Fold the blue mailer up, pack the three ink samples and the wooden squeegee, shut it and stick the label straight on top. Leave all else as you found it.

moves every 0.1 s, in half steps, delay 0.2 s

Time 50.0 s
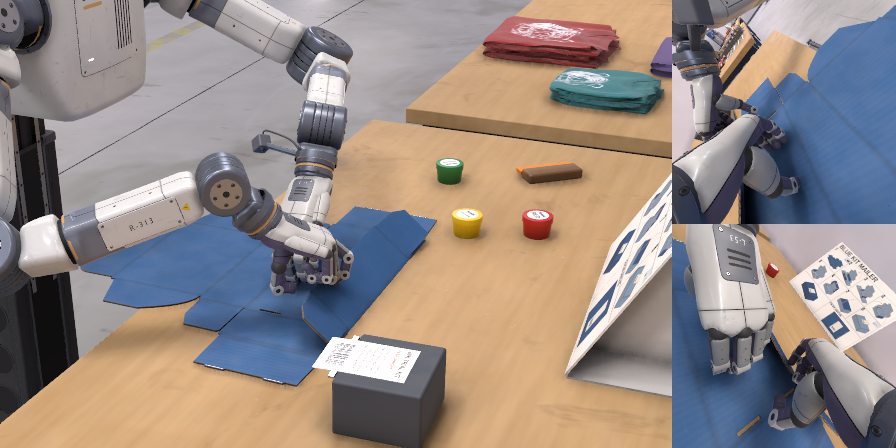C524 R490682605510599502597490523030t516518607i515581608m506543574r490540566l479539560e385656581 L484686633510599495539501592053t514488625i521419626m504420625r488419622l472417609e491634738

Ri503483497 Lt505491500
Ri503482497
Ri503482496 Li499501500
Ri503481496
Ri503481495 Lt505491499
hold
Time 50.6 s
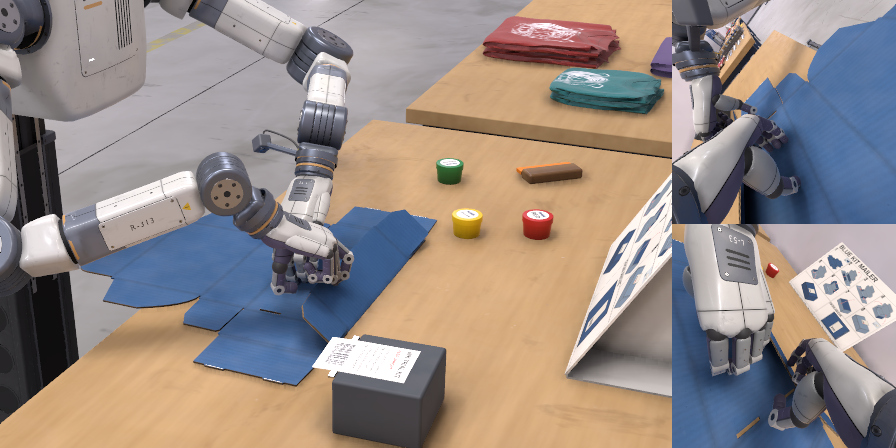C524 R490682605510600502597490523028t516518607i516578608m506543574r490540566l479539560e385656581 L484686634510599495539501592053t515487625i521419626m504420625r488419622l472417609e491634738

Ri502489497
Ri502490498 Lt501491500i500501500
Ri501492499
Ri501493499 Lt500491500
Ri501493499
Ri501494500 Lt499491500
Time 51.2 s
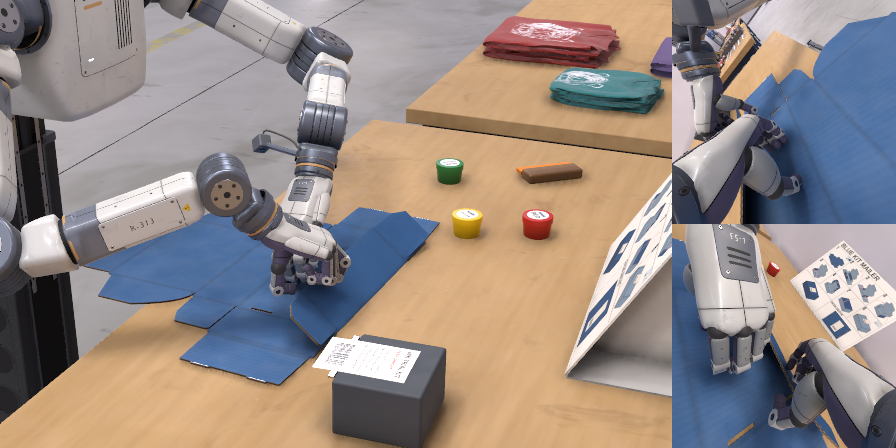C524 R490682605509600502597491523025t516518607i517572606m506543574r490540566l479539560e385656581 L484686633509599495539501592052t517487624i521419625m504420625r488419622l472417609e491634738

R496512503501500506500i501495500
R500504502499508508500i501496500
R516490502497518510500i501496500 Lt498491501
R537476505496528515500i501497500 Li500502501
R564468508494534519500 Lt497491501
R582472509491534523500i500501500 Lt497491500
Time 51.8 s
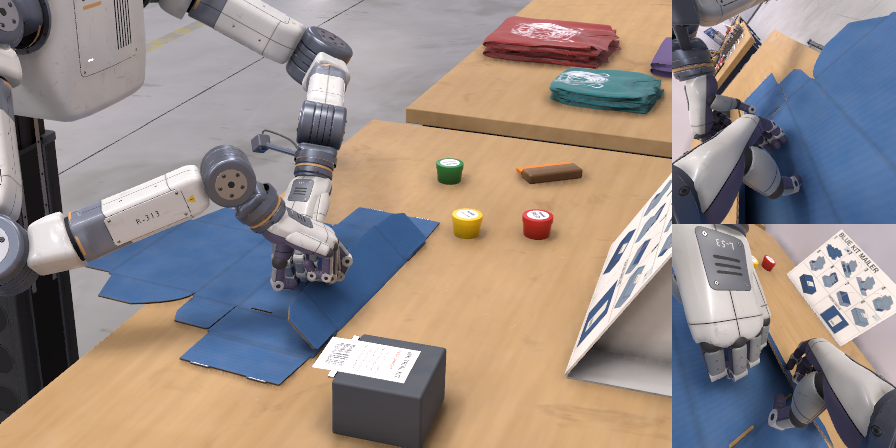C524 R493678606502600500600498509024t516518607i517570607m506543574r490540566l479539560e391657583 L483686633510599495539501592052t517487625i521420626m504420625r488419622l472417609e491634738

R578468510489528522500i499503500
R558452508490520515500i499504500 Lt497491499i500501500
R511446505494506503500i499504501 Lt496491499
R460456499503490490500i500503501
R410476494512478480500t499494506i499511510 Li501502499
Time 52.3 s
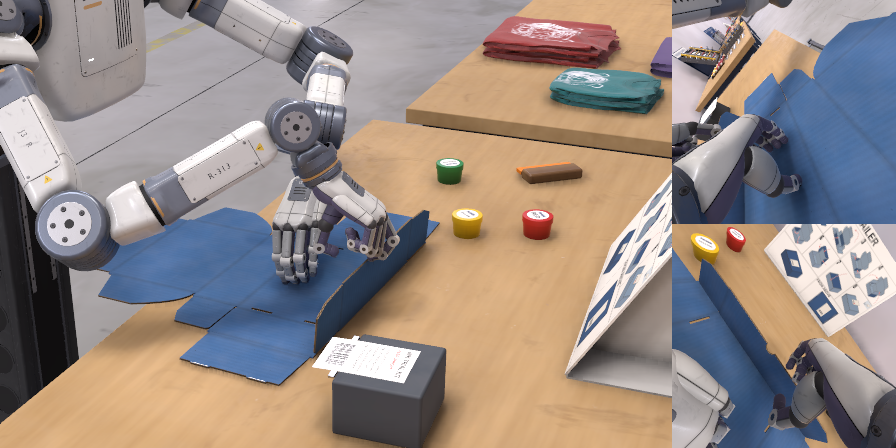C524 R504668608489599494599510492026t516518607i516574607m506543574r490540566l479539560e414651589 L483686634509599495538501592052t517486625i521419626m504420625r488419622l472417609e491634738

R376496492517468474500t500488514i499520517 Lt496492499
R362510494518464469500t499477516i499528513 L504530501t495492499
R360514496520462469500t498476509 L506514503
R367514498520464471500t500484502 L511498509
R381510498517468474500t500494500e308432469 L519480520
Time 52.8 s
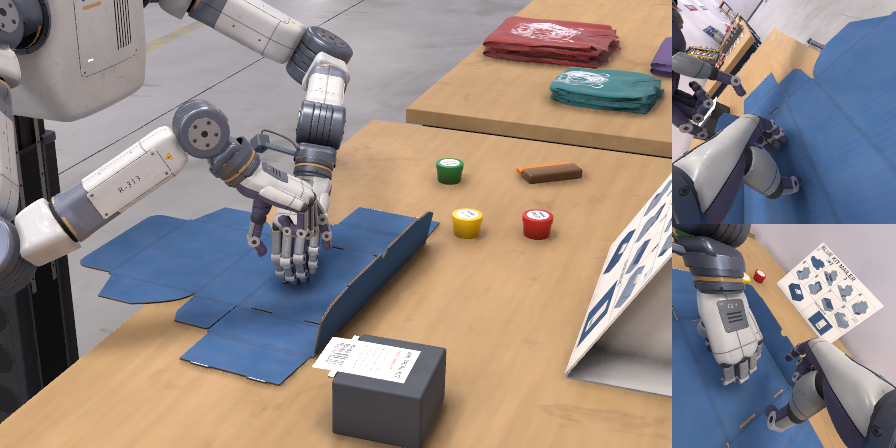C524 R475666608512599506598487517064t515495624i515605624m506543574r490540566l479539560e375655578 L484686634509599496538501592050t515484624i521419625m504420625r488419622l472417609e491634738

R389506499515472474500t500497500 L524464529498502502500t500502500
R393506500515472476500e351408489 L532464542499502504500t503507501i500500501
R399508499515474478500t500499500e372446527 L542480555501502504500t503507501i499499501
R407510496513476480500e393502577 L551494564503502504500t502505500
R395512496515472476500e399540624 L562500574503502506500
